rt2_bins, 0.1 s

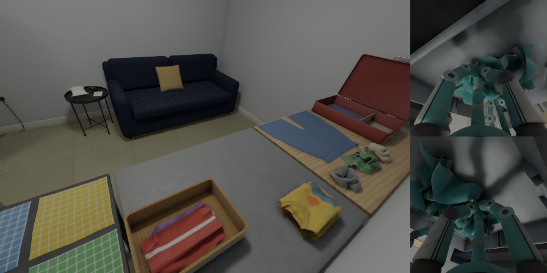R 420 -58 836, 0 24 -97, -96 -26 -6, 0, tips 0 -6 147, 7 4 148, -8 5 149. L 433 73 836, 0 -21 -98, 100 1 0, 2, tips 0 6 147, 8 -6 148, -8 -7 148. Base. Camera 968 852 1492, -65 46 -61, 52 85 8

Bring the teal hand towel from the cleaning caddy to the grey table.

0 128 128 129 128 128 128 166 128 128 128 128 128 128 128 128 128 128 128 129 128 128 128 172 128 128 128 128 128 128 128 128 128 128 128 128
